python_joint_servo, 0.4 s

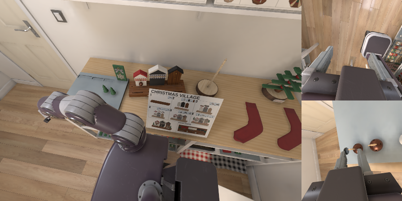R joints 7 53 48 36 -69 29 149, 634 -365 80, 40 -51 -76, -88 0 -47, 30. L joints 48 19 22 106 0 33 -48, 301 454 208, 0 0 -100, 0 -100 0, 94. Torso joints 751. Base. Head -80 59. Camera -45 -66 831, 9 -51 -86, -98 -17 0
right.servo_j([0.130, 0.927, 0.830, 0.635, -1.202, 0.506, 2.597])
right.gripper.move(0.030)
left.servo_j([0.837, 0.330, 0.384, 1.857, 0.001, 0.571, -0.839])
left.gripper.move(0.094)
torso.move(0.751)
base.move(0.000, 0.000, 0.000)
head.move(-1.396, 1.029)

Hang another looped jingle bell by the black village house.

right.servo_j([0.145, 0.996, 0.787, 0.599, -1.194, 0.499, 2.574])
